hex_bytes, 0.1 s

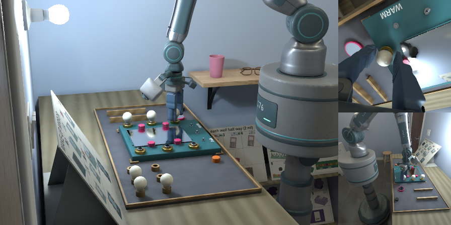R 20 600 1634, 0 100 0, -42 0 -91, 45. Base. Camera 663, 0 34 94, 100 -1 0

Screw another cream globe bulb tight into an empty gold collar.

8397F87FB8007FC56A7F4800800800
